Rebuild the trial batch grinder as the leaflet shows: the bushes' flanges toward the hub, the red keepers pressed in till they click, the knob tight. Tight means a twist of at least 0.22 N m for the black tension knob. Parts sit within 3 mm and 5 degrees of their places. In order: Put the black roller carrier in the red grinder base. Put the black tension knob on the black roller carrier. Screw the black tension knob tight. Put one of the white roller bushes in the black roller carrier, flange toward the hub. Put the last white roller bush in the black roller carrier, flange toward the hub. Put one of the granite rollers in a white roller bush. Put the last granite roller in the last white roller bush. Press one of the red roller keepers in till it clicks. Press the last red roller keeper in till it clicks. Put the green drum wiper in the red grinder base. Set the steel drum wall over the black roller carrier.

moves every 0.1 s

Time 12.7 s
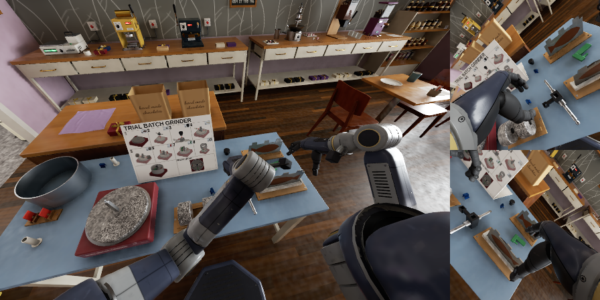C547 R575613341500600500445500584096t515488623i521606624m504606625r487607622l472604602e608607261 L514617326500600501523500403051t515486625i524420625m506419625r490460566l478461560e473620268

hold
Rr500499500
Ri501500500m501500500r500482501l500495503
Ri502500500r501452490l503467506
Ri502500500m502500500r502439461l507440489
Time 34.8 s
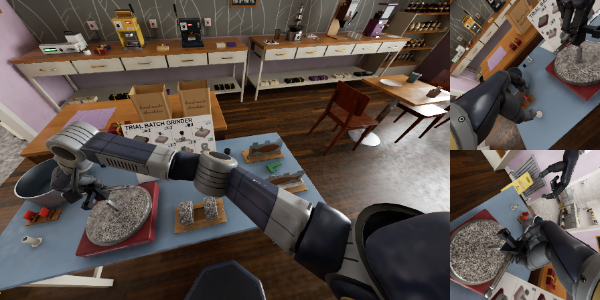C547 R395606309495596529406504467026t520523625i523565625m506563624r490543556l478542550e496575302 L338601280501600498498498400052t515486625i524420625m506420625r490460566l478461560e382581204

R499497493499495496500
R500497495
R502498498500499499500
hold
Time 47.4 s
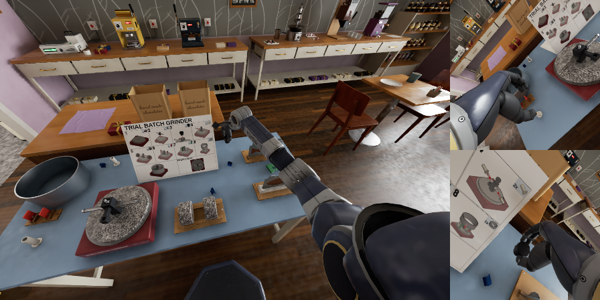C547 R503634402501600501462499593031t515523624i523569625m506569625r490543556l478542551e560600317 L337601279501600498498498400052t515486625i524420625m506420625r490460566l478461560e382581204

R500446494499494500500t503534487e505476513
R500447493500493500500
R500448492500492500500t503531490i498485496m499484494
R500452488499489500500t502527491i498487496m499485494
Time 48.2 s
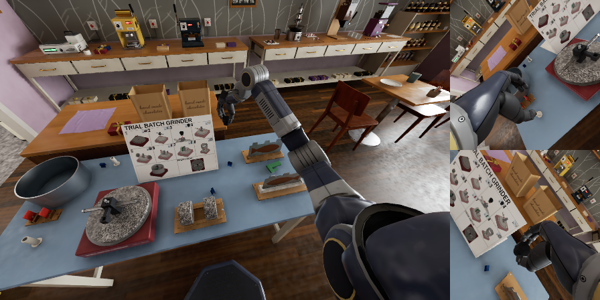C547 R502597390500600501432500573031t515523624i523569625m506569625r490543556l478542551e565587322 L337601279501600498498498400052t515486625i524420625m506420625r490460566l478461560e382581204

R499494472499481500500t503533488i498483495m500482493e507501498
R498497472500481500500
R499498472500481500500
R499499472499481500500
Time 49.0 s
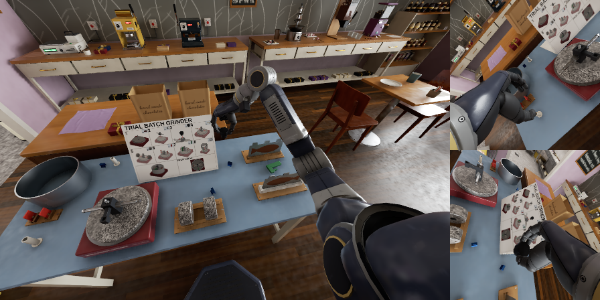C547 R500596366500600501403500523031t515523624i524569625m506569625r490543556l478542551e568592320 L337601279501600498498498400052t515486625i524420625m506420625r490460566l478461560e382581204

R499500472499481500500t503533488i498483495m500482493
R499500478499486500500
R500500490500493500500
hold
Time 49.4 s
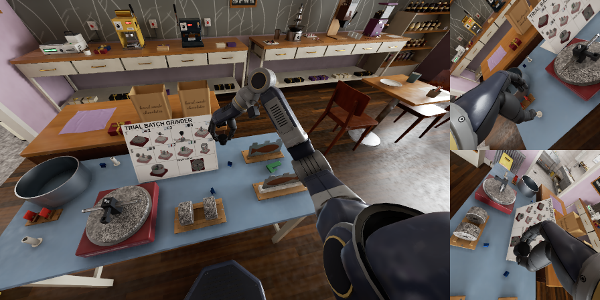C547 R499596357500600501400500503031t515523624i524569625m507569625r490543556l478542551e568593319 L337601279501600498498498400052t515486625i524420625m506420625r490460566l478461560e382581204

R502499499499500500500
R502499499
hold
hold
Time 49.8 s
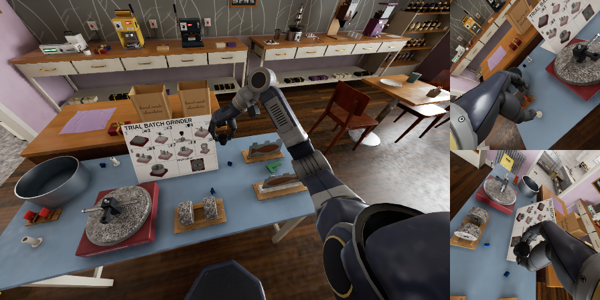C547 R499596357500600500400500503031t515523624i524568625m507569625r490543556l478542551e568593319 L337601279501600498498498400052t515486625i524420625m506420625r490460566l478461560e382581204

R500499489500492500500
R498500480500484500500e499499501
R496500478500482500500e501496502
R497499480500481500500e504490504
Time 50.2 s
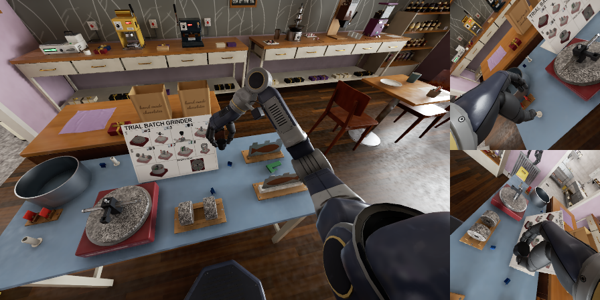C547 R498596350500600500402500480031t515523624i524568625m507569625r490543556l478542551e568592319 L337601279501600498498498400052t515486625i524420625m506420625r490460566l478461560e382581204

R497499482500481500500e503488505
R496499484500481500500e503486505
R495499485500481501500e504482506
R496499486500482501500e501484506
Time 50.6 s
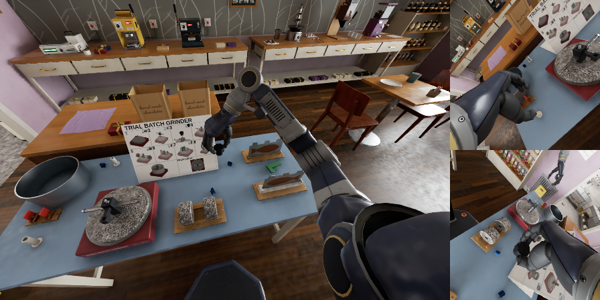C547 R495596343500600501412500453031t515523624i524568625m507569625r490543556l478542551e570586322 L337601279501600498498498400052t515486625i524420625m506420625r490460566l478461560e382581204

R496499486500482500500e499484506
R495499486499481500500e497480507
R495500488499481500500e495480507
R495500489500481500500e494482506
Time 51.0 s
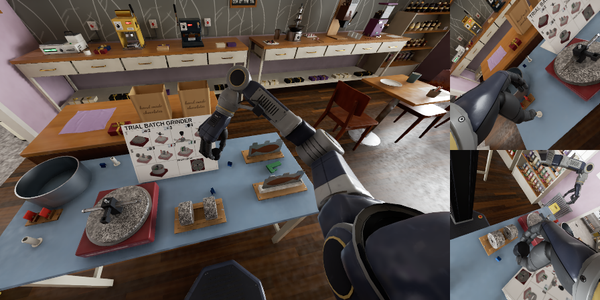C547 R493596338500600500429500430031t515523624i524568625m507569625r490543556l478542551e569578325 L337601279501600498498498400052t515486625i524420625m506420625r490460566l478461560e382581204

R495499488500482500500e490485506
R495499488500482500500e489483506
R494500489500481500500e488479506
R495500490500481500500e488478505
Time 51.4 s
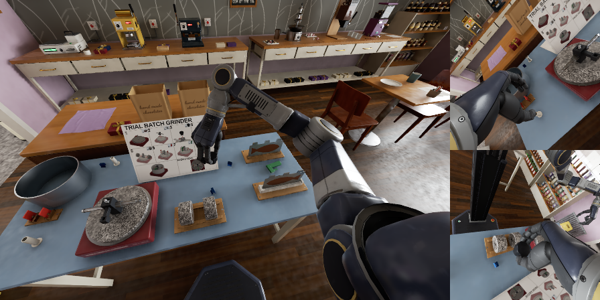C547 R490596333500600500452501412031t515523624i524568625m507569625r490543556l478542551e565570327 L337601279501600498498498400052t515486625i524420625m506420625r490460566l478461560e382581204

R495499489500482501500e485481505
R495500489500482500500t504534488e487481503
R495502488500481500500e485479503
R495504489500481500500e483485503
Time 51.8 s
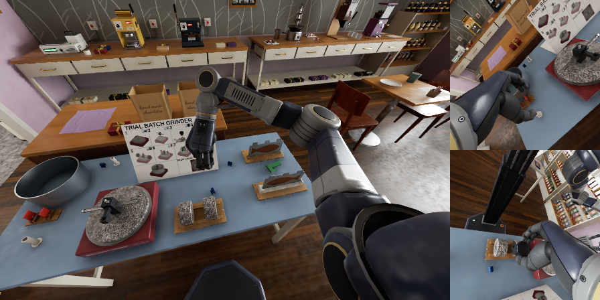C547 R487597328500600501479501402031t515523624i524569625m507569625r490543556l478542551e559561328 L337601279501600498498498400052t515486625i524420625m506420625r490460566l478461560e382581204

R496507489500482500500e483488501
R496511489500482500500e483491501
R497518489500482500500e485492500
R498523490500483500500e486498500
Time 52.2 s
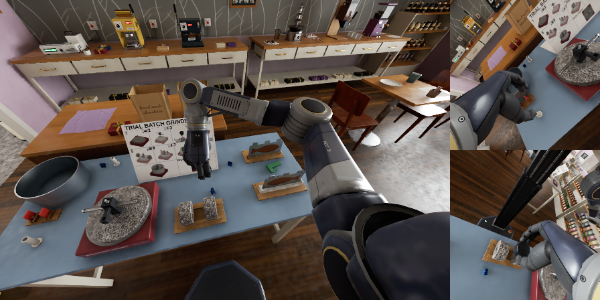C547 R485603324500600501507501400031t516523624i524569625m507569625r490543556l478542551e552556329 L337601279501600498498498400052t515486625i524420625m506420625r490460566l478461560e382580204

R500519492500488500500e490503500
R500512494500492500500
R501507497
hold
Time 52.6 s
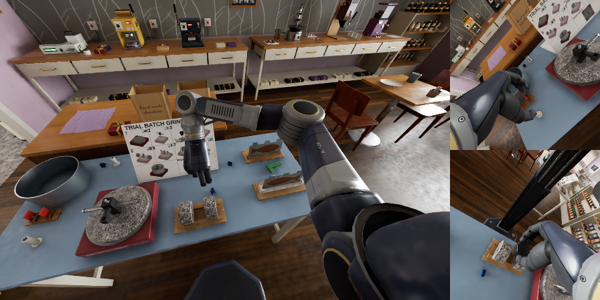C547 R485608322500600500517500401031t516523624i524569625m507569625r490543556l478542551e549558329 L338601279501600498498498400052t515486625i524420625m506420625r490460566l478461560e382581204

hold
hold
B500502500
B500506498
B500513496
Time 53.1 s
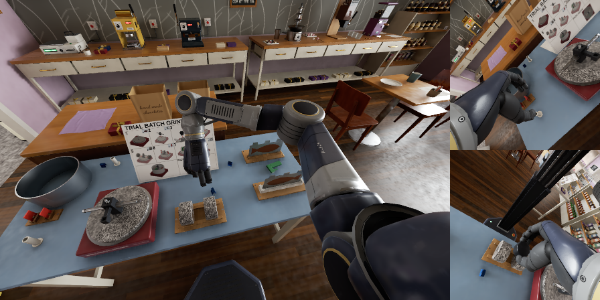C547 R484608322500600500517500401031t516523624i524569625m507569625r490543556l478542551e548558329 L337601279501600498498498400052t515486625i524420625m506420625r490460566l478461560e381581204

B499521494
B499528493
B499534491
B500539490
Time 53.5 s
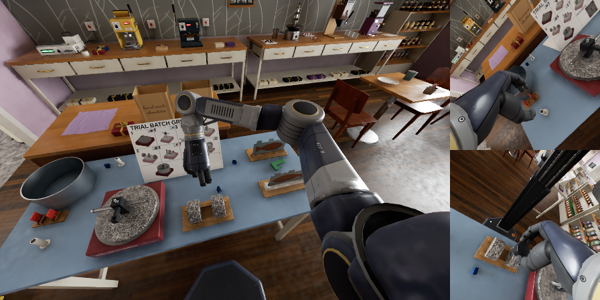C547 R484608322500600500517500401031t516523624i524569625m507569625r490543556l478542551e548558329 L337601279501600498498498400052t515486625i524420625m506420625r490460566l478461560e381581204

B500544488
B499549487
B499553486
Rt505534488i497483494m498482493 B499555485
